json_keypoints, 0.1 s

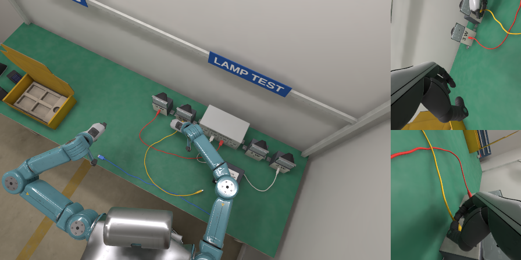R 727 49 31, 43 -6 -90, 14 99 0, 0, tips 19 38 105, 20 53 107, 7 45 62. L 505 375 191, 12 42 -90, -96 27 0, 15, tips 17 -26 106, 17 -68 107, 6 -43 74. Base. Camera 251 -104 1289, 36 5 -93, 31 -95 6
{"right": {"points": [676.2, 56.2, 139.1, 726.0, 39.0, 30.8, 728.8, 58.8, 30.8], "thumb": [19.1, 38.1, 104.9], "index": [19.5, 52.6, 107.4], "middle": [6.7, 45.0, 62.5]}, "left": {"points": [490.7, 325.1, 299.5, 487.9, 379.8, 191.3, 521.7, 370.2, 191.3], "thumb": [17.4, -25.7, 106.3], "index": [17.3, -68.4, 107.4], "middle": [6.2, -43.3, 73.8]}, "base": [0.0, 0.0, 0.000]}

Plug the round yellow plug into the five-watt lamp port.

{"right": {"points": [673.7, 57.3, 139.9, 723.9, 39.7, 31.9, 726.9, 59.5, 31.9], "thumb": [19.1, 47.1, 100.9], "index": [21.5, 43.6, 102.4], "middle": [6.7, 45.7, 61.7]}, "left": {"points": [491.9, 325.0, 298.8, 488.7, 379.7, 190.6, 523.0, 370.1, 190.6], "thumb": [17.3, -25.5, 106.3], "middle": [6.3, -43.3, 73.9]}, "base": [0.3, 0.0, 0.000]}
